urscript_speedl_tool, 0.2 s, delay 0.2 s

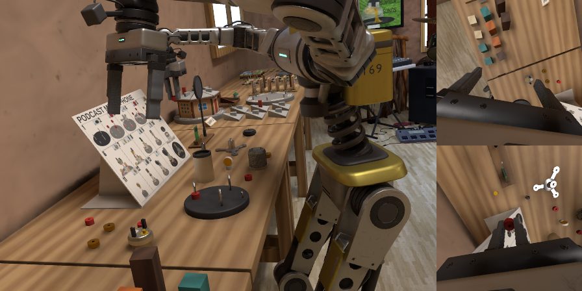R -188 213 1433, 2 100 6, 93 1 -36, 19. L -155 107 642, -20 96 -18, -68 0 73, 110. Base. Camera 1256, -4 28 96, 99 13 0

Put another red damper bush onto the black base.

speedl(in_tool([-0.222, 0.062, -0.062, 0.04, -0.05, -0.34]), a=5) # right
rq_move(233) # right
speedl(in_tool([0.000, 0.000, 0.000, 0.00, 0.00, 0.00]), a=5) # left
rq_move(0) # left
set_base([0.000, 0.000, 0.00])
